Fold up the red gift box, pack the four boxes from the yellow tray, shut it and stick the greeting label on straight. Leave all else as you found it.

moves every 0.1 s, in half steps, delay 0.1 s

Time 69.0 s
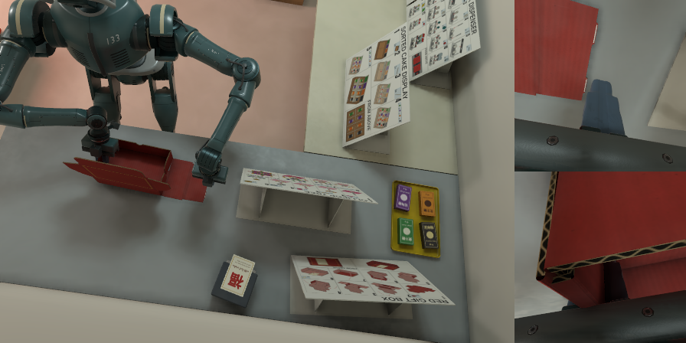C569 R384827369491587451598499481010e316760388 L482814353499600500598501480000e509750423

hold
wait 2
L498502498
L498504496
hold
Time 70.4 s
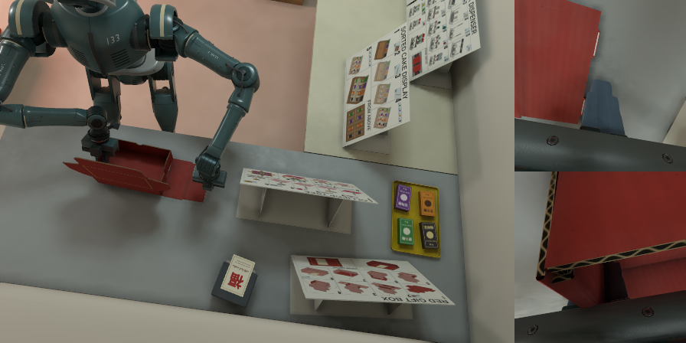C569 R384827369491587451598499481010e316760388 L482828354500600500598500482000e508755422

L490510502
L486502502
L486492502
L492480500
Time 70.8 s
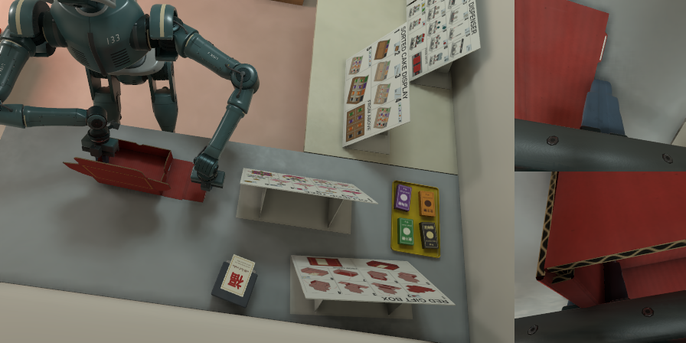C569 R384827369491587451598499481010e316760388 L480829354500600500598500482000e508756421

L490468500
L486464500
L480462502
L474462505
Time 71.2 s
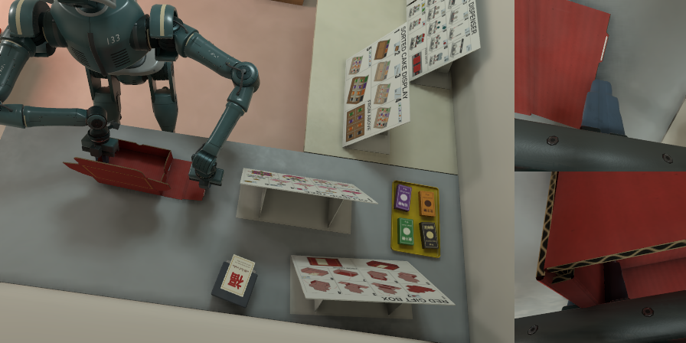C569 R384827369491587451598499481010e316760388 L479823355501600500598499482000e508754422

L468464505e496478498
L468472505e494482494
L492486500
L518504496
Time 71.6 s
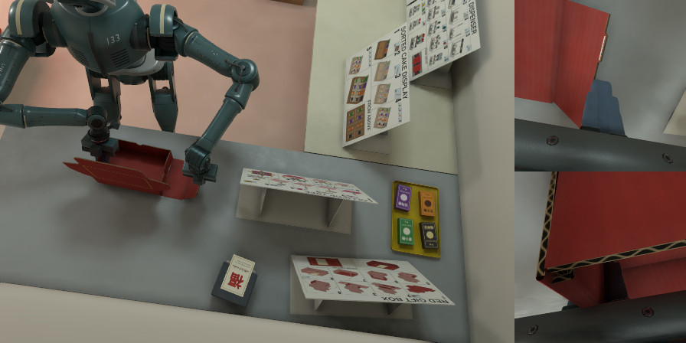C569 R384827369491587451598499481010e316760388 L474816356501600500598499482000e508750421

L536524491
L534540491
L522556494
L508564498
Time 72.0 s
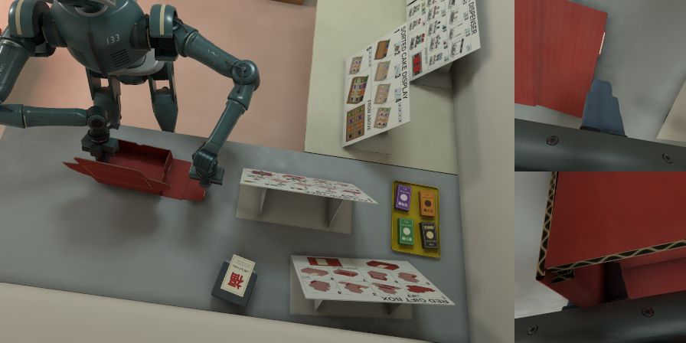C569 R384827369491587451598499481010e316760388 L480820354500600500598500481000e509752422

L496544500
L490514500
L486482500
L486466502
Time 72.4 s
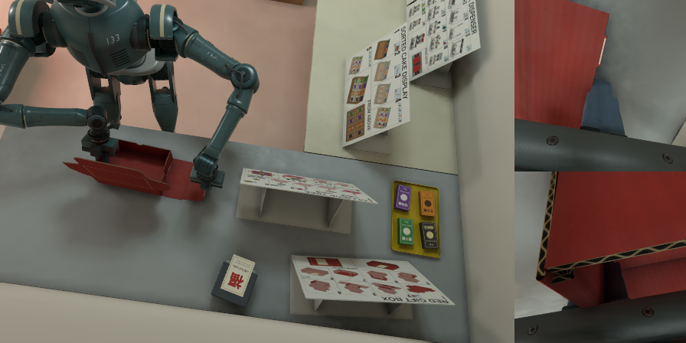C569 R384827369491587451598499481010e316760388 L480829354500600500598500481000e508755421

L480460502
L472458505
L450444509
L430430511e488464490
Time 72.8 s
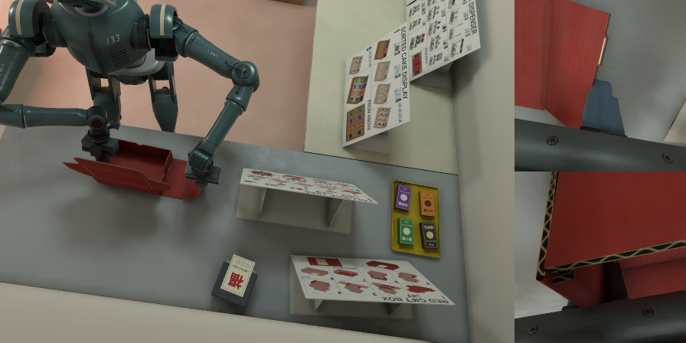C569 R384827369491587451598499481010e316760388 L475819355500600500598500482000e508753421

L426438511
L436458511500500502514
L452474507494500512500
L464478505486500522529
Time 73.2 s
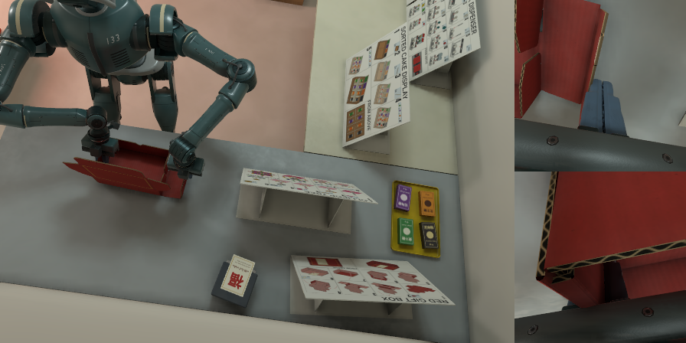C569 R384827369491587451598499480010e316760388 L462808358499600499598501481005e506747419

L474486501483498530500
L478496500485496532526
L482504498489496536500
L484510498491496538523
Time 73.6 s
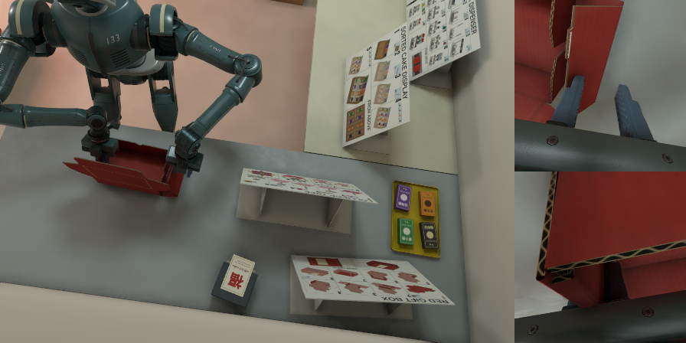C569 R384827369491587451598499480010e316760388 L457806358479597488597519482041e510749425

L486514496491496536500
L486518496493494536520
L486522496495494536500
L488526496497496534514
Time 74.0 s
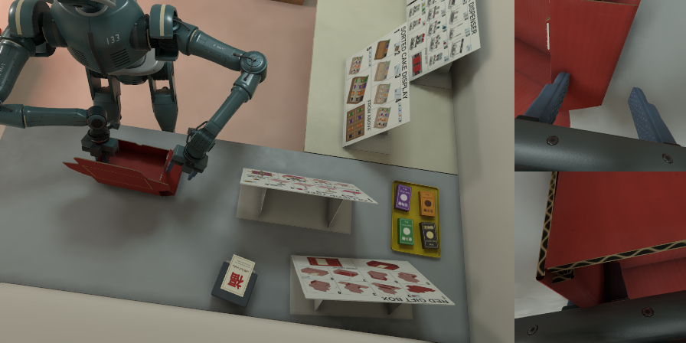C569 R384827369491587451598499480010e316760388 L454808358455587481589543483072e515755433

L488526496499496532500
L488522494499494530500
L484518496498494522500
L480512496498496514484
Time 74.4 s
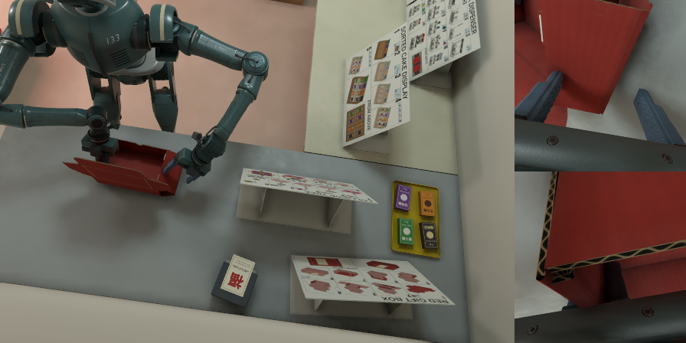C569 R384827369491587451598499480010e316760388 L452812358439576478579560485082e517760437

L472504499498496506500
L470500499496496502479
L468496499494496498500
L468492499492496492496e498486490
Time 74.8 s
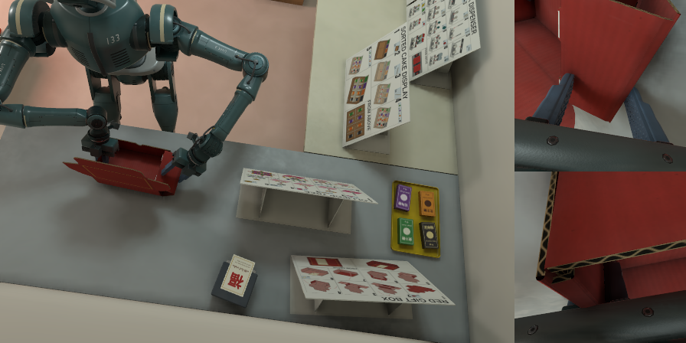C569 R384827369491587451598499480010e316760388 L446813357435571473575564486055e517761437

L466492499490494486500
L466494501490494480500
L470496501488494476500
L472498501487496474500
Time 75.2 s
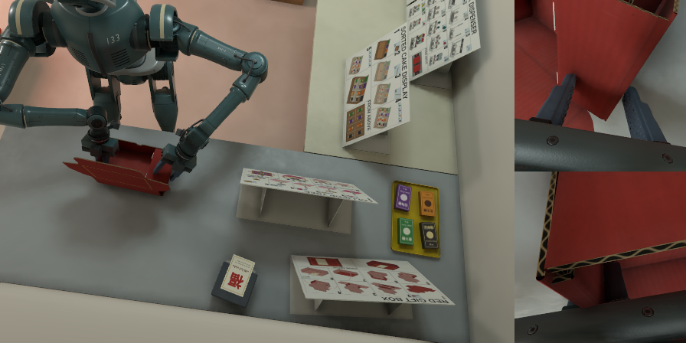C569 R384827369491587451598499480010e316760388 L439811358444576466583554485054e516758435

L482502498487498472500
L492506496487498468500
L498508496487496470500
L498510496487496474500
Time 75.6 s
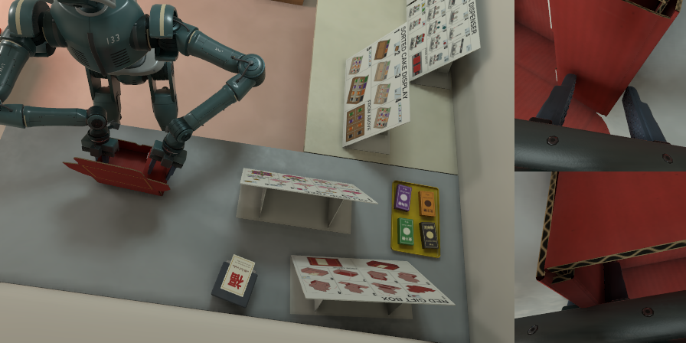C569 R384827369491587451598499480010e316760388 L436812358461582458592534482054e514755430

L498508496492498484500
hold
L502502498500500498500
hold
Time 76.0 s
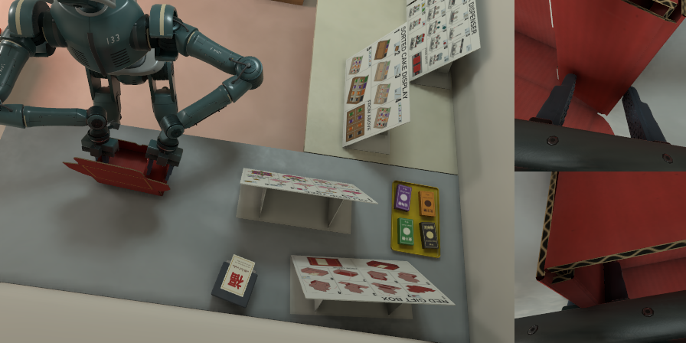C569 R384827369491587451598499480010e316760388 L436812357470583453595525482054e512754427

hold
L498510496498502486497e486488480
L498514494495502474500
L500516494493502466495
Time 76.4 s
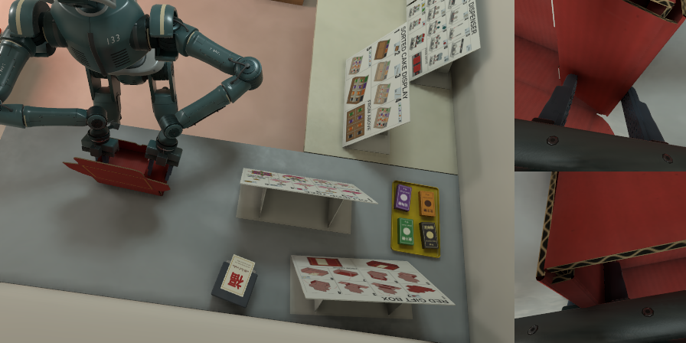C569 R384827369491587451598500480010e316760388 L436813357475584452596518481051e511753426

L504516496493500468487
L506518496496500480500
L508520496500500492490
L510520496
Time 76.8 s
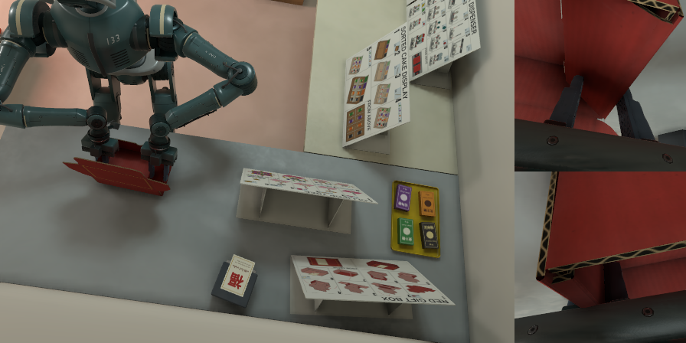C569 R384827369491587451598499480010e316760388 L436816357490585449598500481035e506751419

L508520498502500500490
L510516498502500500490
L508512498502500502490
L510510498
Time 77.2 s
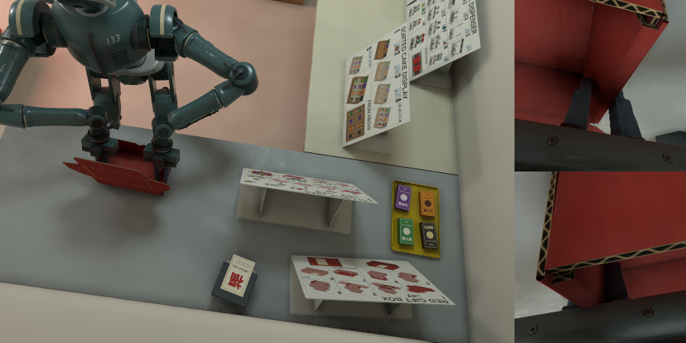C569 R384827369491587451598499480010e316760388 L438817356490585449598500481020e507752420

L510508498502500500491
L510506498502500496491
L510506498502500494492
L508504498502500494492
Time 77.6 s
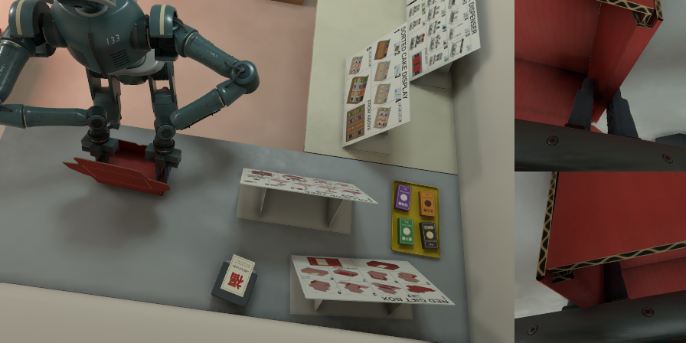C569 R384827369491587451598499480010e316760388 L439817356488585449598502481016e508752421

L508504498500500494492
L508506498
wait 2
L502504498500500494510
L500502498500500494506
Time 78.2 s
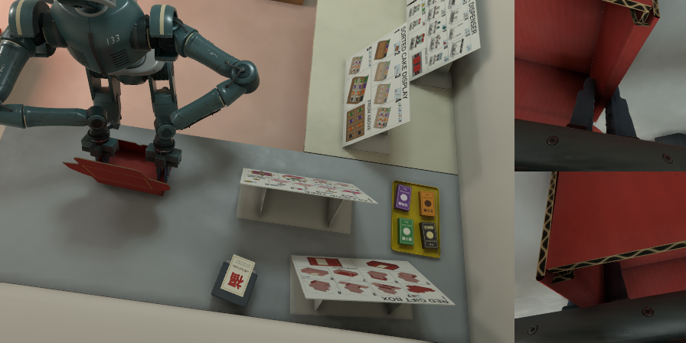C569 R384827369491587451598499480010e316760388 L439817356488585449598502481013e508752421

L498504498
L500502498500500498492
L504502498
L506500498500500500492
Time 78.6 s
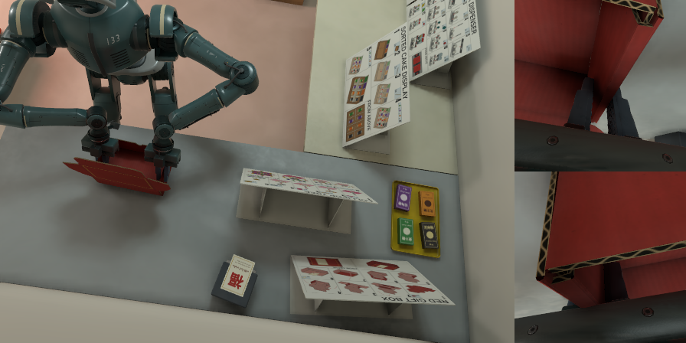C569 R384827369491587451598499480010e316760388 L439817356490586449598500481015e507752421

L506498498500500498493
L506498496500500496493
L506498496500500496494
L504500496500500496495
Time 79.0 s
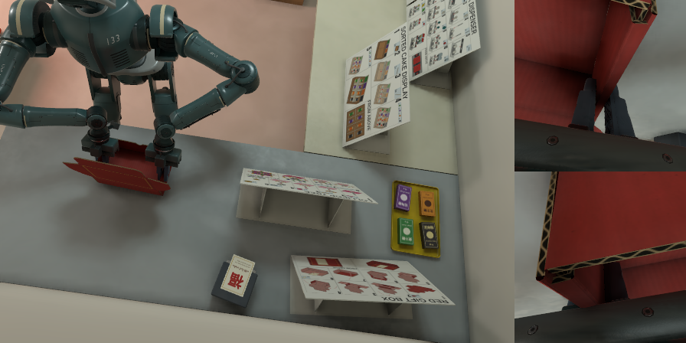C569 R384827369491587451598499481010e316760388 L439817356489586449598501481011e508752421

L502500498
hold
hold
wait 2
L502524498
